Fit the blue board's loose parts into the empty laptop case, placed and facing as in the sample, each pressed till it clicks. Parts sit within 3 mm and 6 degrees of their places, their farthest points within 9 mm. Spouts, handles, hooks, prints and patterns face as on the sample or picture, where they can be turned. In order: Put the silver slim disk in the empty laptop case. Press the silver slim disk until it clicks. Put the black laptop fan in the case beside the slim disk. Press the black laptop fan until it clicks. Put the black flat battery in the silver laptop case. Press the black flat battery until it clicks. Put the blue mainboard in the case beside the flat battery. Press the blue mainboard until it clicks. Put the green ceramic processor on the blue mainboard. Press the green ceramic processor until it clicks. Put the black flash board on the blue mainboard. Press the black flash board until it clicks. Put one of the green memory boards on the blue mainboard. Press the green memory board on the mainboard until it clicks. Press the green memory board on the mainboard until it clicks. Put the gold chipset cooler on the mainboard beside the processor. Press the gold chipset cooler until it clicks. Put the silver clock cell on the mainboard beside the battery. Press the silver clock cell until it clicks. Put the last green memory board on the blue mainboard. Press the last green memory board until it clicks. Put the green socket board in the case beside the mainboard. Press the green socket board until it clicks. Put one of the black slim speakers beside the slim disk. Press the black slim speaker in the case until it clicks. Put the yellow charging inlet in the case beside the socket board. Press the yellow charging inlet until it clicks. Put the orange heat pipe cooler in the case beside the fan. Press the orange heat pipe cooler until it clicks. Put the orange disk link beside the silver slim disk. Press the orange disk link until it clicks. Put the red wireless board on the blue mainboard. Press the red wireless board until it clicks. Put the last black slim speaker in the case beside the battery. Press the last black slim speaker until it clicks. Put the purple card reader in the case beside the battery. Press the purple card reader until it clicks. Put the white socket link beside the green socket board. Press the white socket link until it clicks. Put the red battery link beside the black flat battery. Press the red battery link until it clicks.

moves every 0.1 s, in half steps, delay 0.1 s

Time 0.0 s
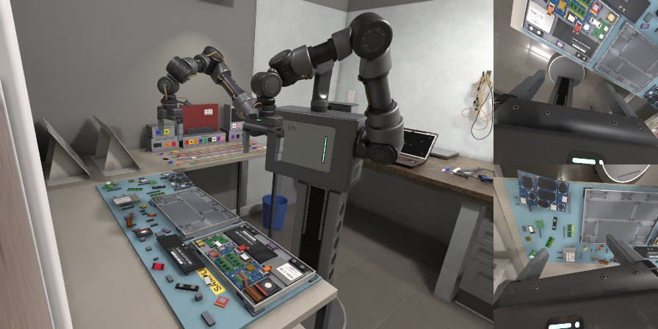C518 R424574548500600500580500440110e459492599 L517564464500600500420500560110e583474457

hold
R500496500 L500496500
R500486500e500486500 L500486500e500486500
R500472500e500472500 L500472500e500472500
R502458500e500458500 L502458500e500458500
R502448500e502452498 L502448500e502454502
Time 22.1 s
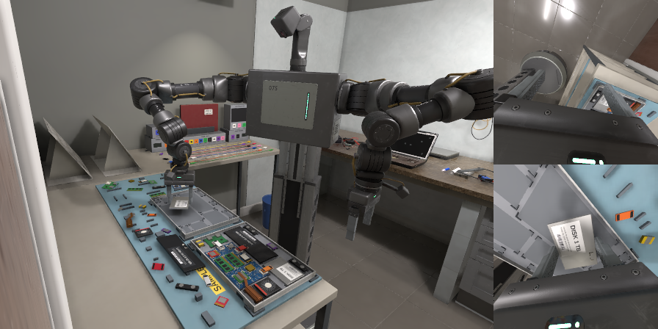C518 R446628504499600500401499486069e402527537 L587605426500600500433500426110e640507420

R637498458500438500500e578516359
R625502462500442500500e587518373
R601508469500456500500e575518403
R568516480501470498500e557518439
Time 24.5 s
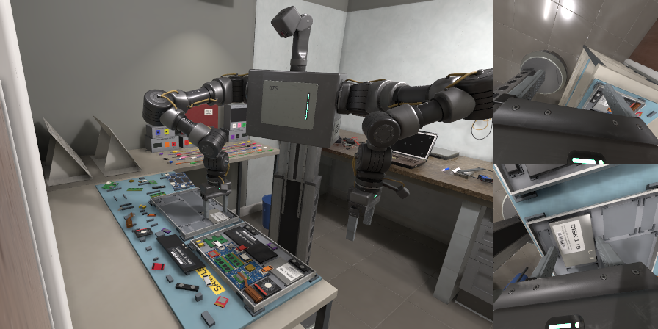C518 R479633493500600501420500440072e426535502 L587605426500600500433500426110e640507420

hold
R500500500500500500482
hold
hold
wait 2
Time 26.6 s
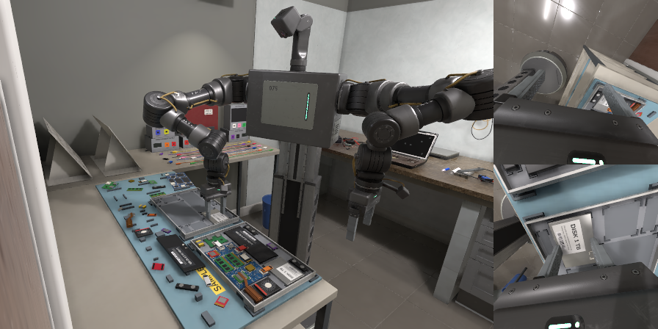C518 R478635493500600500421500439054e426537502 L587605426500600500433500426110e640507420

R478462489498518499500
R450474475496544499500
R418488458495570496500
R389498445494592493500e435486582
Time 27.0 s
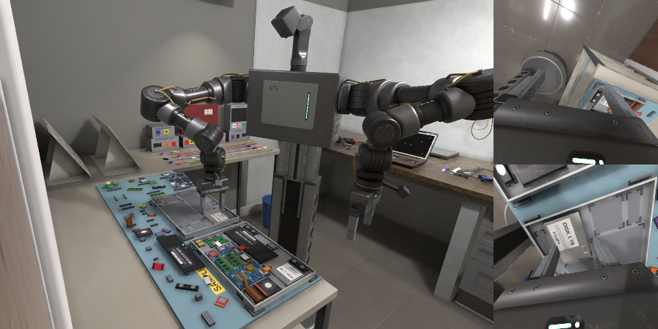C518 R474629491500600499413500451064e421532505 L588605426500600500433500426110e640507420

R374500439493604491500e440488584
R368500436494608489500e452492576
R368498436494610487500
R373498436494608487500
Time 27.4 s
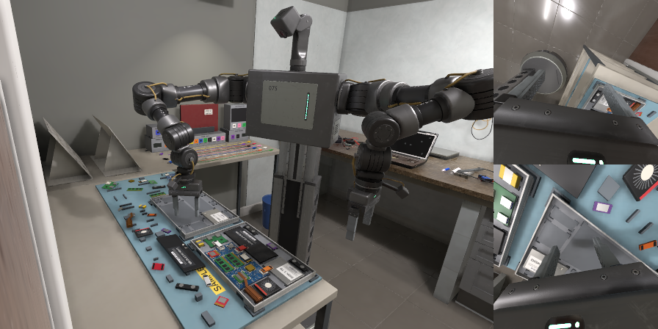C518 R450629479504600494402505517064e410529521 L587605426500600500433500426110e640507420

R378500438497602486500
R401506452498582488500
R430512465499558491500
R464516481500532496500
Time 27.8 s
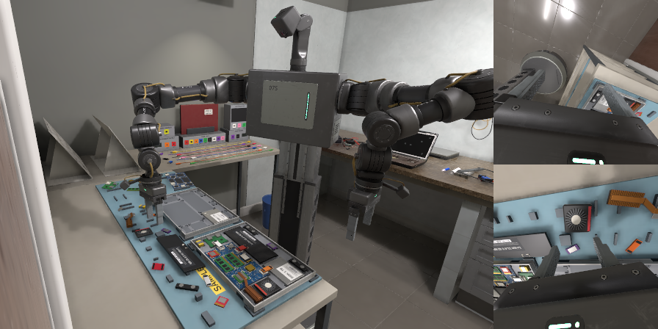C518 R426629467507599488436514576064e407531528 L587605426500600500433500426110e640507420

R486514492
R499508497
hold
R502502501
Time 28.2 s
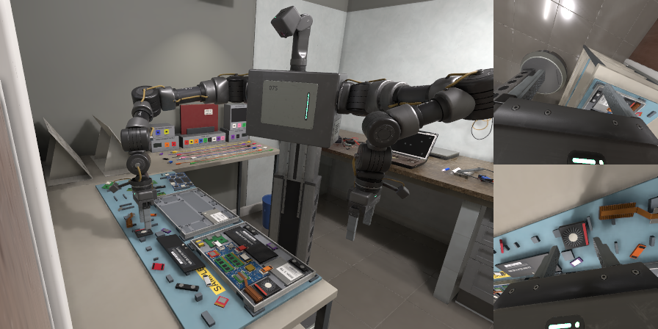C518 R421631465508599487448515584064e407534528 L587605426500600500433500426110e640507420

hold
hold
R500504500
R501508498501502503500
R501520496
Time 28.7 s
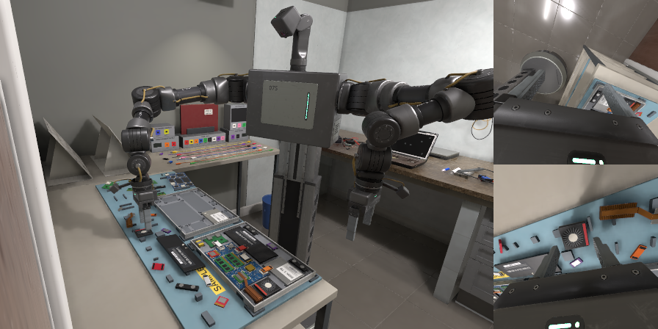C518 R421632465507599487448515584064e407534528 L587605426500600500433500426110e640507420

R503528497501500503500
R501526498501500503500
R501516498
hold
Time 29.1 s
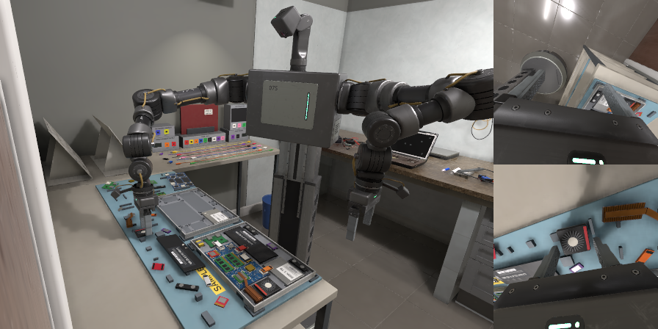C518 R421637464505599488448513585064e409537525 L587605426500600500433500426110e640507420

hold
R500500500
R500500500500500500480
hold
hold
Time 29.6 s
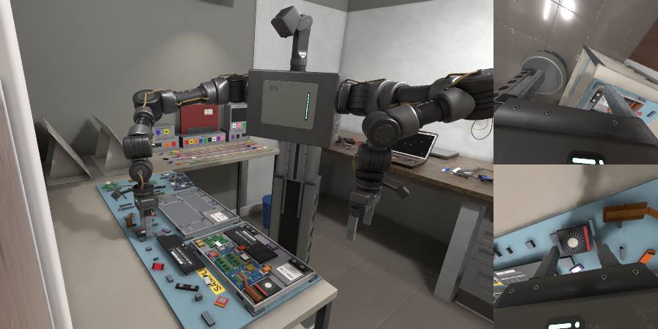C518 R422637464505599488448513585064e409537525 L587605426500600500433500426110e640507420

hold
hold
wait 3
R500492500
R500482500
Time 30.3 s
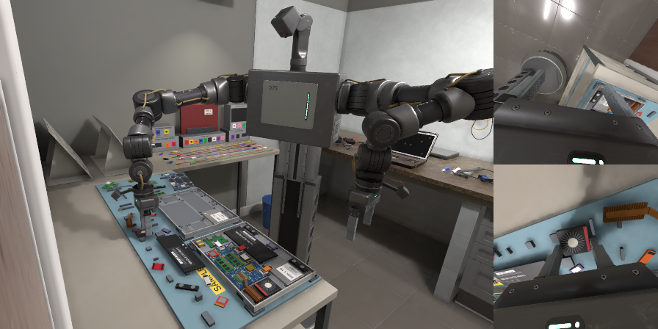C518 R422637464505599488448513585053e409537525 L587605426500600500433500426110e640507420

R502466501500498500500
R507454503501492503500e493466501
R523458507500474504500e495464496
R542472515501454507500
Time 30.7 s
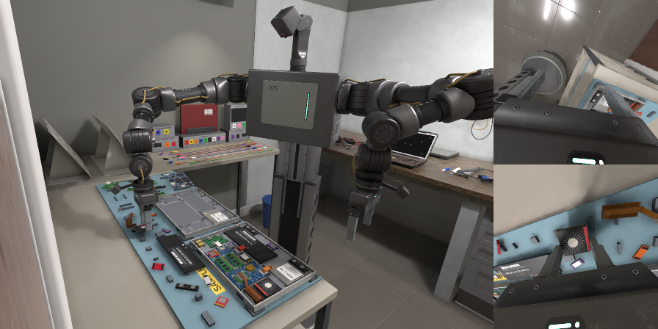C518 R422631464505599488446513583053e408533526 L587605426500600500433500426110e640507420

R563486521503430510500
R576496524504414510500
R584500527504406510500
R586500528505404509500
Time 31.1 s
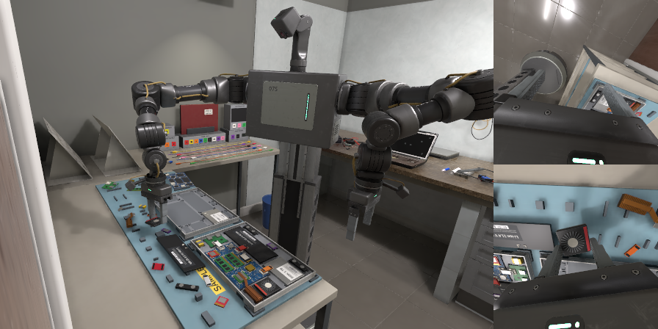C518 R433628468503600491415508553053e409529523 L587605426500600500433500426110e640507420

R588500529505402509500
R588500529506402507500e530486452
R584500527506406507500e537486446
R576502524505414504500e538488448
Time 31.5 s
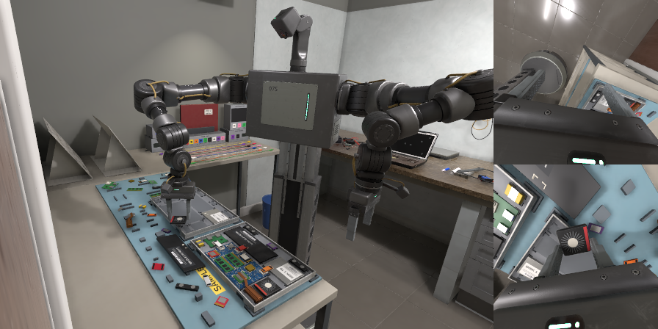C518 R451628474501600496401501488053e414527514 L587605426500600500433500426110e640507420

R561510520506432502500e531504461
R542516515504454501500e525510471
R520520508502476501500
R507518503
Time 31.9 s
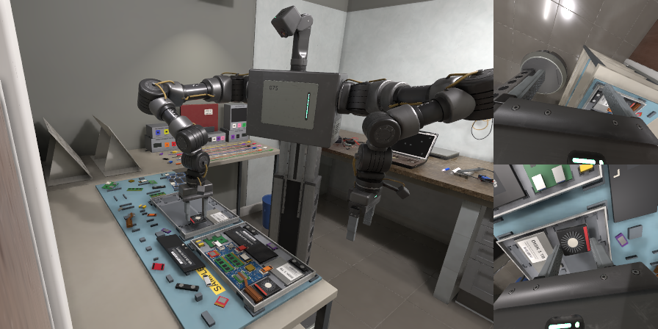C518 R463630478500600500418500442053e421527506 L587605426500600500433500426110e640507420

hold
hold
hold
R500502500
R497506501498500499500
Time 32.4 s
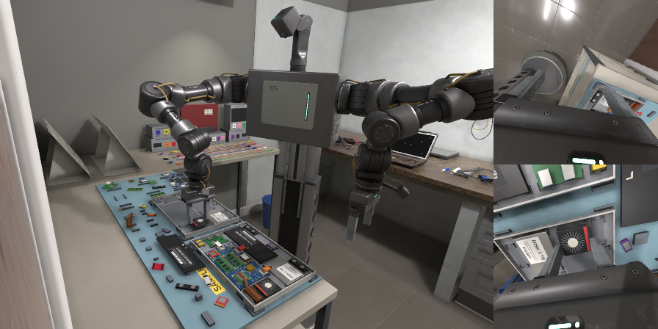C518 R464632478500600500421500439053e422528505 L587605426500600500433500426110e640507420

R497512501
R497516501
R500514500
R500510500499500502510
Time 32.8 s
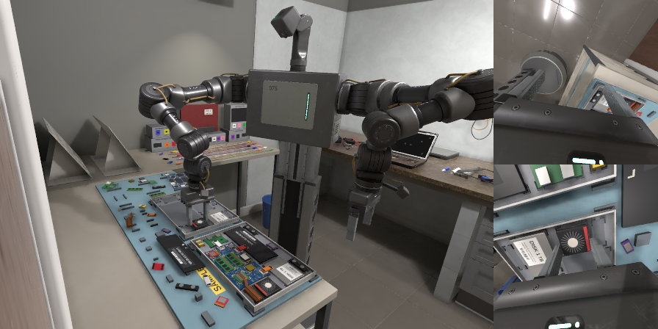C518 R464634478500600499421500439053e421530505 L587605426500600500433500426110e640507420

R500504500499500502504
R500500500
R500494500
R500488500
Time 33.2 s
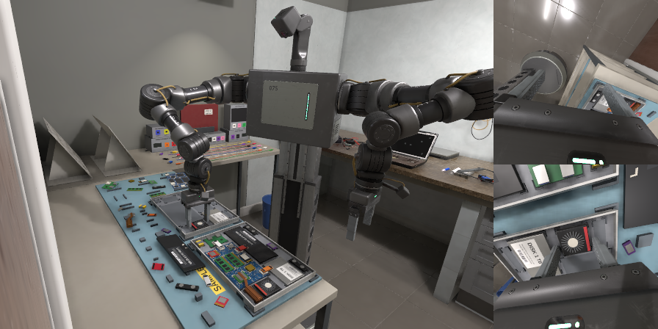C518 R464635478499600499421499439057e422531505 L587605426500600500433500426110e640507420

R500490500
hold
hold
hold
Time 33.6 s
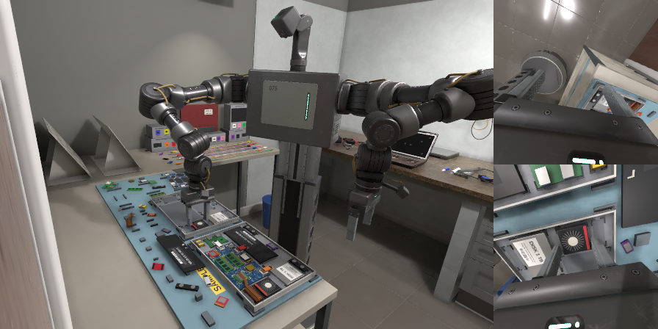C518 R464634478499600499421499439057e421530505 L587605426500600500433500426110e640507420

R503500497501500498481
R505498493
R508498490
R507500492
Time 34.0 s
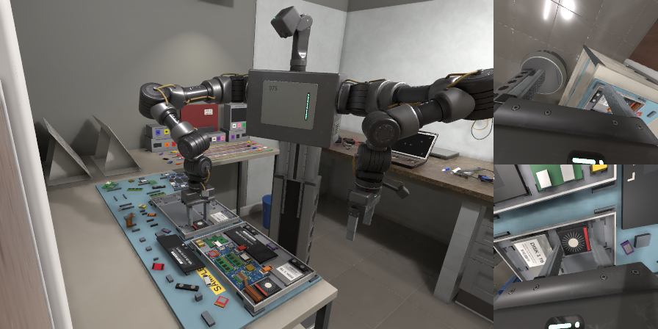C518 R465633477500600499421500439045e422530505 L587605426500600500433500426110e640507420

R504500495
R501500498
R500502500
R500504500
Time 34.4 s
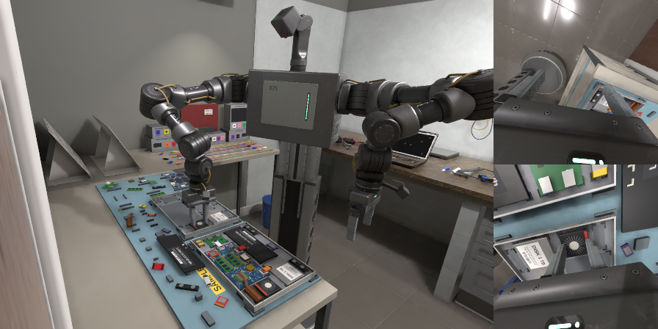C518 R465633476500600499421500439038e423530504 L587605426500600500433500426110e640507420

R500512500
R500518500
R500526500
R500532500
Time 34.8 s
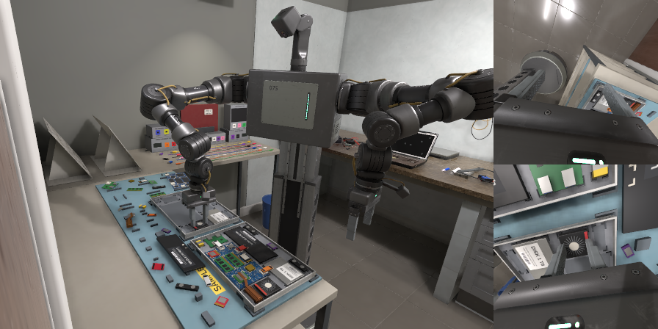C518 R465634476500600499421499439037e423531504 L588605426500600500433500426110e640507420

R500532500
hold
hold
R500520500
R500506500
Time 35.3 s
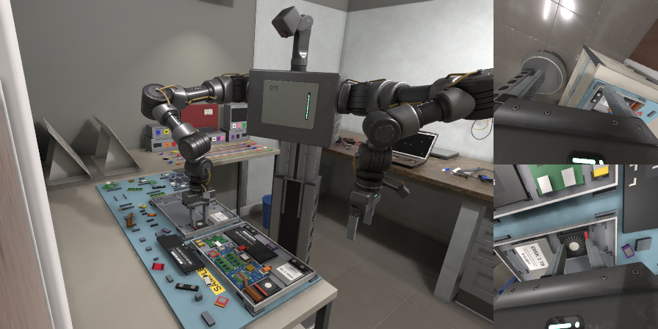C518 R465634476500600500421500439037e423531504 L588605427500600500433500426110e640507420

R500498500
R500488500500500500540
R497474492497500501540
R490466481497500503540
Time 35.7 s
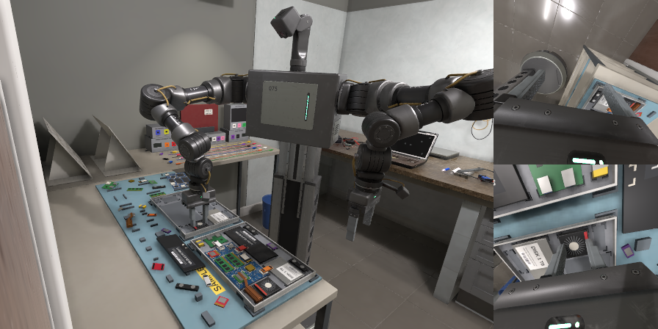C518 R465634476500600500421500439038e423530504 L587605426500600500433500426110e640507420

R476474452495498507531
R460488422494498509500
R447498395493498512500e533486466
R442500386492498514500
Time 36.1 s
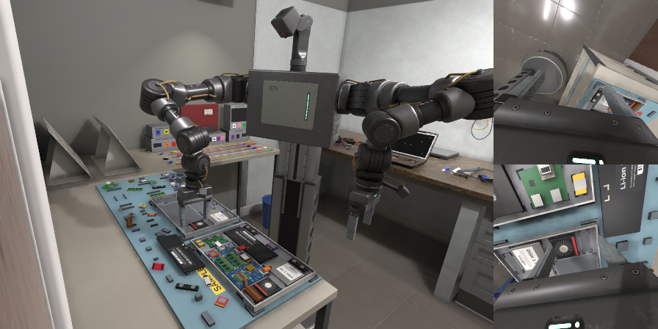C518 R461629467496600497421495439080e424526502 L587605426500600500433500426110e640507420

R453504403490496513500
R466508430492498510500
R480512464
R491512486 L499500502
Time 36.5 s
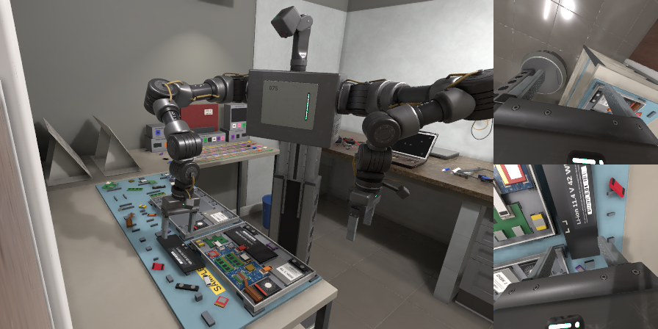C518 R452630448488599492423486438080e431526495 L587605426500600500433500426110e640507420

R499510497
hold
hold
hold
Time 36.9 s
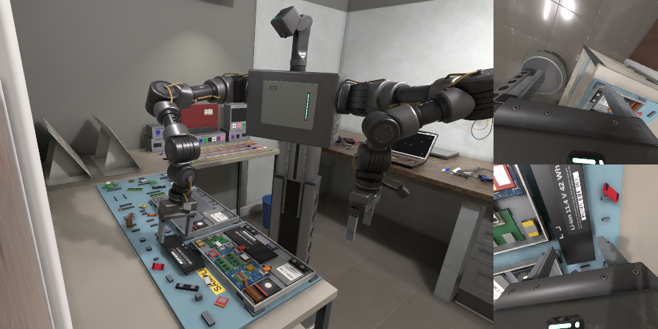C518 R450631446488599491423485438080e432527494 L587605426500600500433500426110e640507420

R500500500
hold
R498504499
R498510499501500503500
R496518499
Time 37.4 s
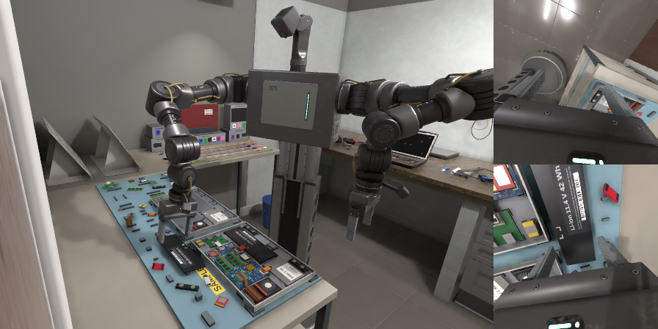C518 R450632446488599491423485438080e432527494 L587605426500600500433500426110e640507420

R496524499
R496522499
R498516499
hold
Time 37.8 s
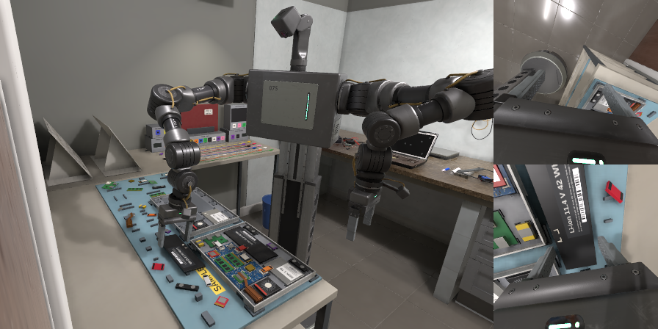C518 R450636446487599492423484438080e434530494 L587605426500600500433500426110e640507420

R500502500
hold
R500500500500500500481
hold
hold
